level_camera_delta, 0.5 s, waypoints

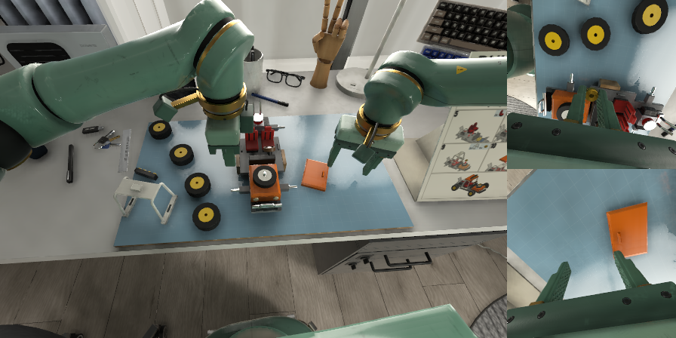R 219 409 286, 0 100 0, -95 0 30, 69. L -45 340 262, 0 100 0, -1 0 100, 18. Base. Head -9 56. Camera 456, 0 83 56, 100 0 0

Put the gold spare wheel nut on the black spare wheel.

R500500500 L569498472500494499490 B500500500
